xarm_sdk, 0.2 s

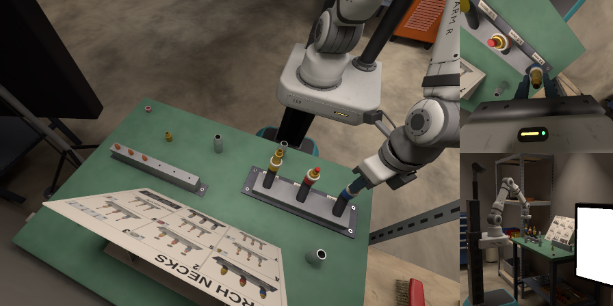R 487 154 152, -1 -1 -100, -73 68 0, 28. Base. Camera 795 -57 609, -50 -19 -84, -38 93 1
arm.set_servo_cartesian([486.8, 154.4, 151.7, 179.9, -0.7, -133.1])
arm.set_gripper_position(213)
base.move(0.0, 0.0, 0.0)

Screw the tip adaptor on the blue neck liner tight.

arm.set_servo_cartesian([486.8, 154.5, 151.5, 179.7, -0.6, -104.3])
